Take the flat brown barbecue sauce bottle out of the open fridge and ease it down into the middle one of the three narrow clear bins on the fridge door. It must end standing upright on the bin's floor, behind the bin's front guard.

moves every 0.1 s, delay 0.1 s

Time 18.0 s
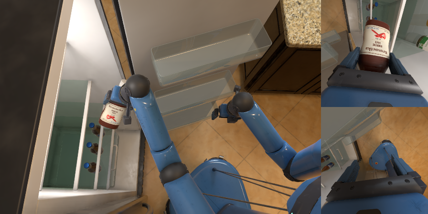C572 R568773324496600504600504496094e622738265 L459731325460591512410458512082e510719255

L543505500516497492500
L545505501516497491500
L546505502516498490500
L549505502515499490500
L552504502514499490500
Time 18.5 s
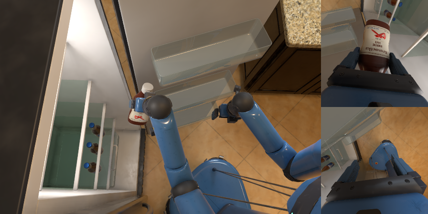C572 R568773324496600504600504496094e622738265 L487735326476588541403475496082e519730242

L553504501513500490500
L553504501512501491500
L553504500511501493500
L552503498510502494500
L547503498509502494500
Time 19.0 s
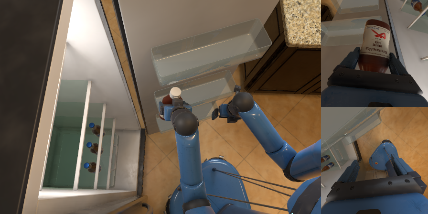C572 R568773324496600504600504496094e622738265 L516738327490580559401491494082e529736228

L541502498508501495500
L533502498507501496500
L525501499505501497500
L517500500503501498500
L511500500502501499500
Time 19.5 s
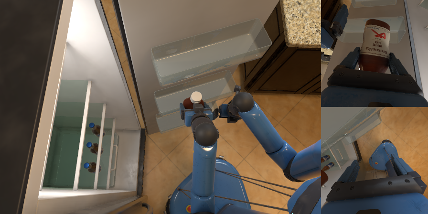C572 R568773324496600504600504496094e622738265 L531740327495575566400498495082e533738220

L505499499
hold
L500498499501500500500
hold
hold
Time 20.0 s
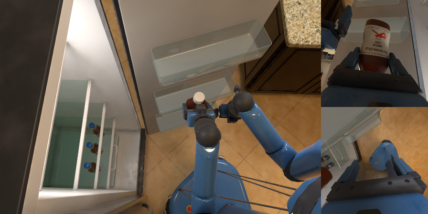C572 R568773324496600504600504496094e622738265 L531740327496574567400498496082e533738219

L498498505
L496497513
L493497522501499500500
L490498529501498500500
L488498533501498501500
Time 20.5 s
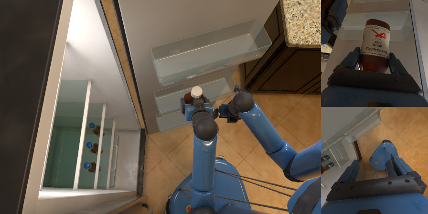C572 R568773324496600504600504496094e622738265 L527740338494574567400498494082e532736227

L488497534501498501500
L490500528
L493504520501499500500
L496511512
L498516505
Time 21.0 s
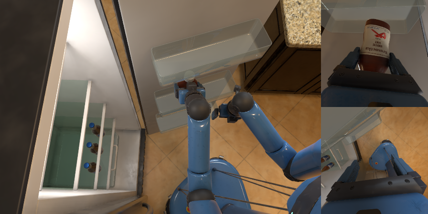C572 R568773324496600504600504496094e622738265 L523743350493573567400498492082e531733238

L499520501
L500521499
L500522498
L500521499
L500521499
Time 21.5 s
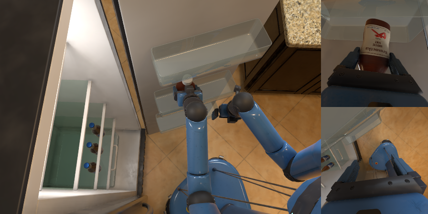C572 R568773324496600504600504496094e622738265 L523756351493573568400497492082e531734234

L501520498
L501516498
L500511499
L500508499
L500506499
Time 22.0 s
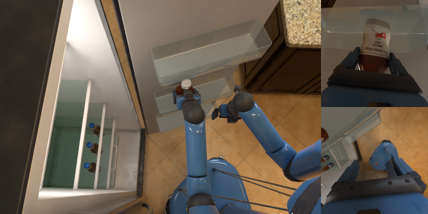C572 R568773324496600504600504496094e622738265 L523766351493573568400497492082e531735232

L501504499
L501503499
hold
hold
L500501499499500500512
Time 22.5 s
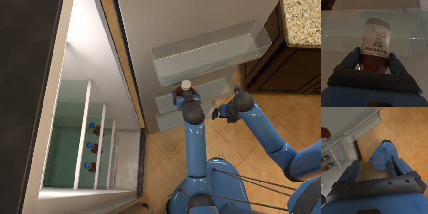C572 R568773324496600504600504496094e622738265 L523767351492573568400498492082e531735232

hold
hold
hold
hold
hold
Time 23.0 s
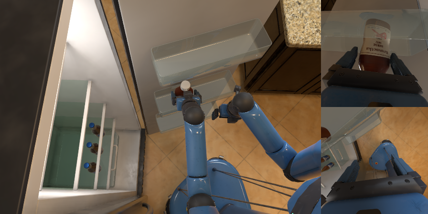C572 R568773323496600504600504496094e622738265 L523767351493574567400497492094e531735232

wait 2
L500500499
L501498494
L501496487
L502495478
L503493470
L504491462
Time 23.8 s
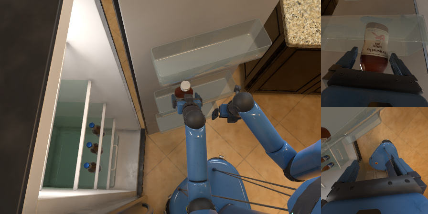C572 R568773324496600504600504496094e622738265 L524765341493574567400497492094e532737223

L505489457
L505490458
L504492463
L503494473
L502496483
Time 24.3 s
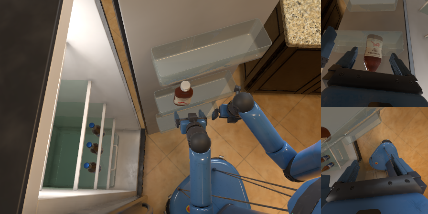C572 R568773323496600504600504496094e622738265 L526760321492574567400497492094e532740205

L501498492
hold
hold
hold
hold
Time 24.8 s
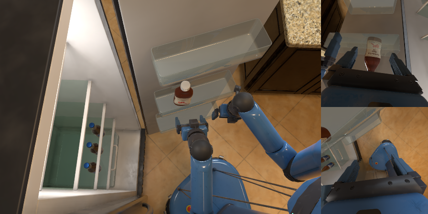C572 R568773324496600504600504496094e622738265 L527760318493574567400497492094e533740203

hold
hold
hold
hold
hold
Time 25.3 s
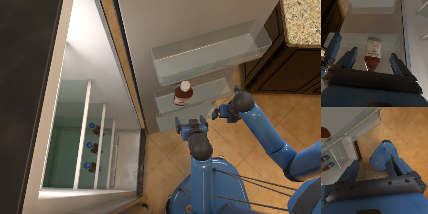C572 R568773323496600504600504496094e622738265 L527760318493574567400497492094e533740203

hold
hold
hold
hold
hold
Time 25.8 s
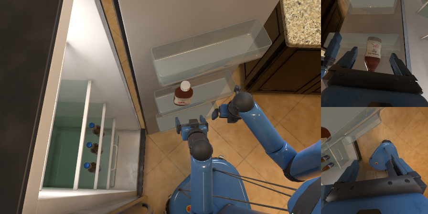C572 R568773323496600504600504496094e622738265 L527760318493574567400497492094e533740203

done
